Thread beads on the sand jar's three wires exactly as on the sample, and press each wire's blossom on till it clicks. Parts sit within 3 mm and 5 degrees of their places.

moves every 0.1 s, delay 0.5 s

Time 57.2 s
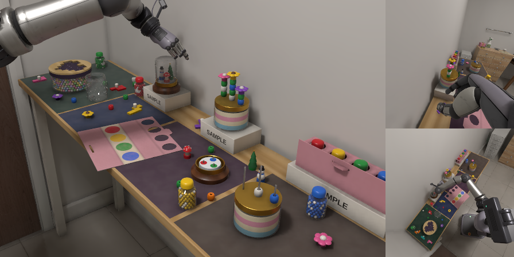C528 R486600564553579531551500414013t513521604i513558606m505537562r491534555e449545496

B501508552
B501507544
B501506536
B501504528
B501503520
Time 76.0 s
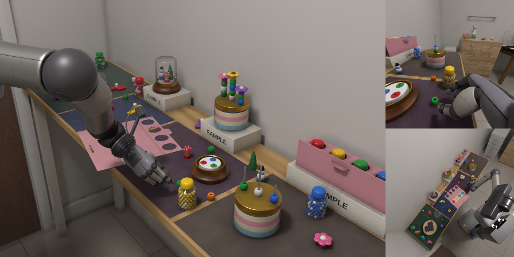C528 R483643458566571526536500407013t512521604i513558606m505536562r491534555e446563416

R506506503
Rt500504500i500495500
R501502501t500505500i500494500
R500502501t500505500i500494500
Rt500504500i501493500
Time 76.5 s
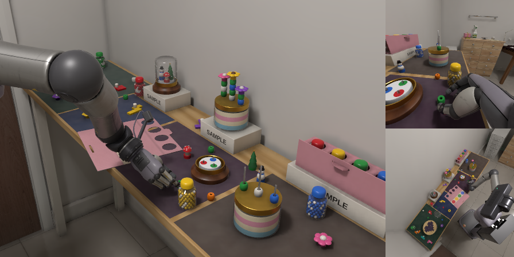C528 R488648460566571525536500407013t512521604i513558606m505536562r491534555e448565421

Rt500501500i500496500
Rt500505499i501493498m500500499
Rt501511497i502489496m500500497r500500498
Rt501515495i502486494
Ri502487495m500500497r500500497
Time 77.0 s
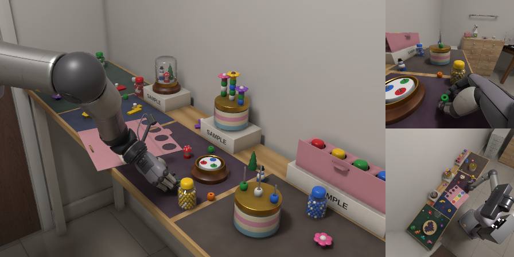C528 R489649460566571526536500407007t513524604i513553606m505536562r491534555e448566421

Rt501516495i502486495m500500497
Rr500500498
R499499500m500500497r500500498
R498493500
R497484499i503485494m500500497r500500498e495494488
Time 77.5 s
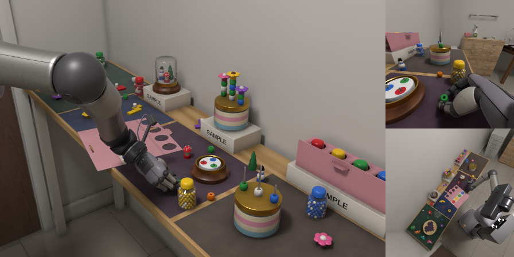C528 R489650460566571526536500407005t513525604i513550605m505537560r492534554e448566422

R498471497500498499500e492485482
R501460493500496499500m500500498r500501498e486478471
R510451485500493499500e478471461
R520447476500491500500e467473449
R531451465500489500500t503515495m500501499r500501499e458482443
